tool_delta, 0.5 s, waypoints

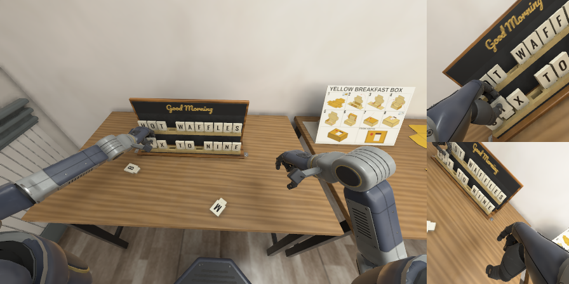R 236 446 270, 0 100 0, -21 -1 98, 38, tips 15 10 124, 15 83 125, 7 43 74, -10 41 66, -22 39 60. L -301 531 505, 2 94 35, -13 34 -93, 4, tips 18 -51 119, 21 -71 125, 4 -69 125, -10 -40 67, -21 -39 59. Base. Camera 1419, 0 72 69, 100 0 0

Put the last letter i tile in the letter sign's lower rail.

R500500500500500500501t500500500i500500500m500500500r500500499l500500500 L500506516500500500496t502485491i500511497m500508498r500500500l500500500 B500500500
